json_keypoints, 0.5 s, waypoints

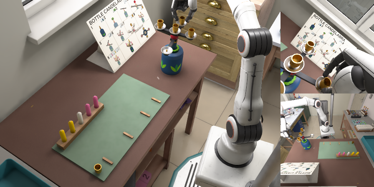R 470 -456 1029, 1 1 -100, 100 -9 0, 14, tips 14 43 177, 30 93 178, 9 63 99, -13 57 89, -30 58 80. Camera 188 834 1934, 24 -62 -75, -93 -37 1
{"arm": {"points": [469.3, -458.1, 1148.8, 452.9, -454.9, 1028.7, 487.1, -458.0, 1028.9], "thumb": [13.9, 42.5, 176.7], "index": [29.6, 93.4, 178.0], "middle": [9.4, 63.0, 99.4], "ring": [-13.4, 57.4, 88.8], "little": [-30.4, 57.9, 80.3]}}

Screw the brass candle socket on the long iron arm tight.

{"arm": {"points": [469.1, -458.4, 1148.7, 459.8, -455.9, 1028.7, 479.7, -457.7, 1028.8], "thumb": [14.3, 67.0, 174.9], "index": [32.6, 69.2, 173.8], "middle": [9.4, 62.9, 98.5], "ring": [-13.5, 57.4, 88.8], "little": [-30.2, 57.9, 80.5]}}
